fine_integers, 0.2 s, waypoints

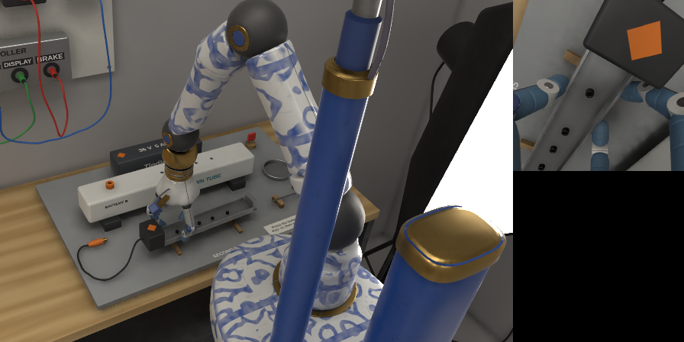R 393 132 883, 0 0 -100, 100 8 0, 50, tips 0 -39 147, 25 16 145, -25 16 145. Base. Camera -475 548 1797, 65 -46 -61, -50 -86 11
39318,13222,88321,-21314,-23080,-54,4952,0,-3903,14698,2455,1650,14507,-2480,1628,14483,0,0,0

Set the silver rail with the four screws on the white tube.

39598,13164,89297,-21311,-23074,-41,3431,0,-2197,14244,2257,453,14309,-2277,434,14283,-13,14,-1
